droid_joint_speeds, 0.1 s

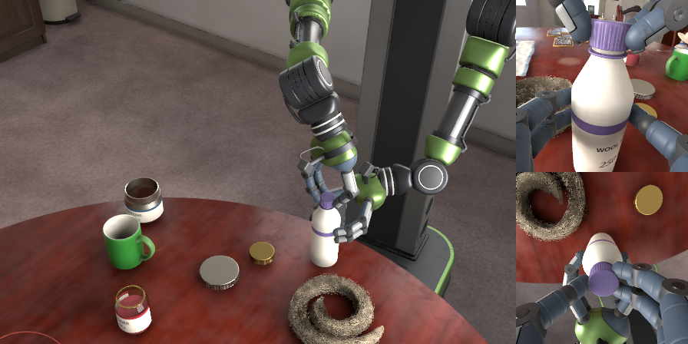R joints -26 14 74 34 -66 120, 520 52 171, 0 0 -100, -21 -98 0, 19, tips 0 -19 144, 12 18 146, -12 17 146. L joints -8 2 39 116 -57 -45, 514 52 95, 93 -30 -21, -30 -95 0, 47, tips 0 31 144, 12 -33 147, -12 -33 146. Torso joints 816. Camera 1340 385 950, -66 -40 -63, -51 86 0

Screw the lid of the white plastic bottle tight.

[-0.10, -0.15, 0.20, -0.43, 0.52, 1.03, 0.97, 0.000, 0.000, 0.000, 0.000, 0.000, 0.000, 0.000, 0.000, 0.000, 0.00, 0.00, 0.00, 0.00, 0.00, 0.00, 0.74, 0.000, 0.000, 0.000, 0.000, 0.000, 0.000, 0.000, 0.000, 0.000, 0.000]
